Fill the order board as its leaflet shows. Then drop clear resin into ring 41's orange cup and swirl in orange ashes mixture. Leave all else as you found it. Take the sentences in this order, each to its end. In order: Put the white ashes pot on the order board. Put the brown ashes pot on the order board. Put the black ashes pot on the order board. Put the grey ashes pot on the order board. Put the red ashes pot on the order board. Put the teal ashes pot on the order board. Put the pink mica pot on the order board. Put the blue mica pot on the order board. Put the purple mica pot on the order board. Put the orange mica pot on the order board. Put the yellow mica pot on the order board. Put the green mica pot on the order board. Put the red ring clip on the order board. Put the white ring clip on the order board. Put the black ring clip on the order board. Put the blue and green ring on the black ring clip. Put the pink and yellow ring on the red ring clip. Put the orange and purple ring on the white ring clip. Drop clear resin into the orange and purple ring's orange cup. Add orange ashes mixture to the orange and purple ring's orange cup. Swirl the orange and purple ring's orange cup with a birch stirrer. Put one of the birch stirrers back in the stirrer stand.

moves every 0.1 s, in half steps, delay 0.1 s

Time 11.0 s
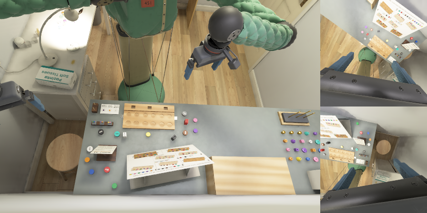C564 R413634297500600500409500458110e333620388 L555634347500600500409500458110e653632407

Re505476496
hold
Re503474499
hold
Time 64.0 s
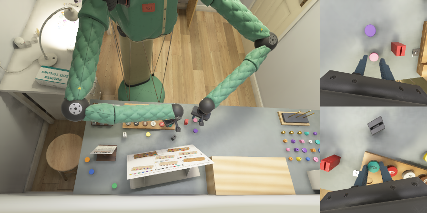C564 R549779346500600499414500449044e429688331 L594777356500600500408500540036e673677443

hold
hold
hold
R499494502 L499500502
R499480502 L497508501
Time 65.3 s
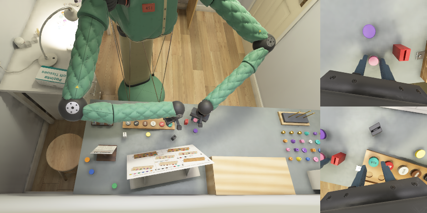C564 R549771345500600499414500449042e428683330 L593782356500600500408500540036e672680443

R499498502500500500494 L499498502500500500485
hold
hold
hold
hold
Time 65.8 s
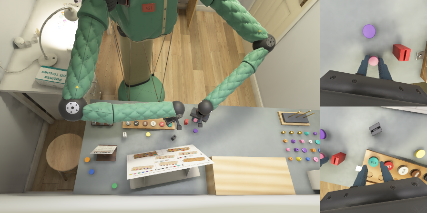C564 R549771345500600499414500449036e428683330 L593782356500600500408500540027e672680443

hold
R497496501 L499494502500500500493
R484490492 L498476503
R468484479 L493458503
R451478465500498500500 L472444503
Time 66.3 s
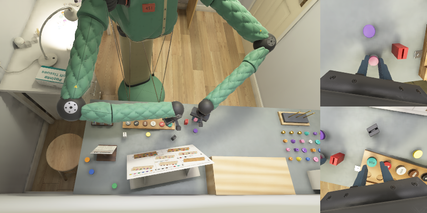C564 R545770343500600499414500449036e424682330 L593778356500600500408500540027e673678443

R436474455500496500500e448470502 L449436505e490482472
R424472445e439464505 L427438505e480486458
R420474440500496500500e436466510 L412450506e468496450
R421476438e438470514 L402462507e461504443
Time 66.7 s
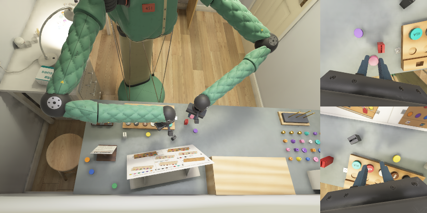C564 R528764329500600499416500446036e409674332 L575765356500600500408500540027e670675436

R424476440500496500500e445474514 L404470508
R426476439499494502500e447476515 L402476510
R425476436e451474516 L398478509
R429476436500496500500e457476515 L400484510
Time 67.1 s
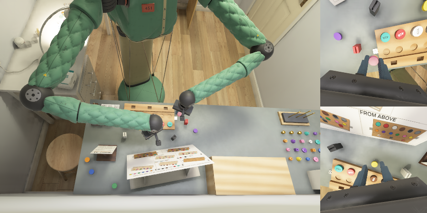C564 R514760317500600499417500444036e394667336 L556760357500600500408500540027e660677423

R429474434500494500500e458478516 L398486509499500502500
R429472434500494500500e464480515 L398492509
R429474434500496500500e470480513 L400494510
R428476435499496502500 L397500511
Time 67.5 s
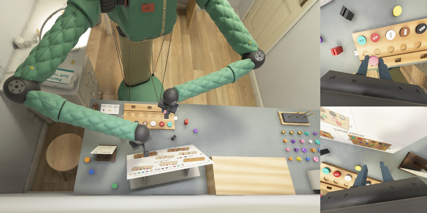C564 R498755301501600500420500441036e383661340 L533759358500600500408500540027e646681411

R427478437499496502500 L401504509
R424482438500494500500 L400508510
R423488442500494500500 L401512509e414528455
R417496448e480490513 L404522508e414528460
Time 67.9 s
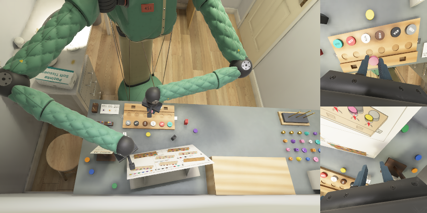C564 R481752287500600500422500437036e375658345 L511761359500600500408500540027e629687400

R415504451499496502500 L408532509
R411512458499496502500 L428542510
R412522466500496500500 L452548507
R411530472500496500500 L475544505
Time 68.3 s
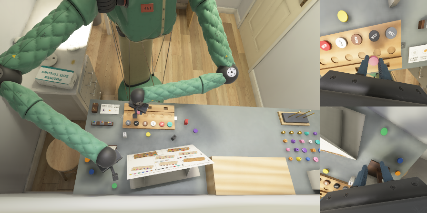C564 R461756276500600500424500435036e367657350 L495771360500600500408500540027e614695396

R415534480500496500500e487508513 L492530502
R413544483499496502500e487504513 L501520503
R418548486 L502512504
R432550491500498500500
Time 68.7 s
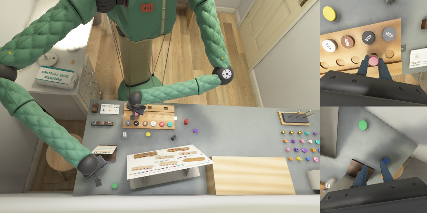C564 R443765271500600500426500433036e362657354 L493776360500600500408500540027e612698397

R450548496
R469542499
R487532501
R499520502
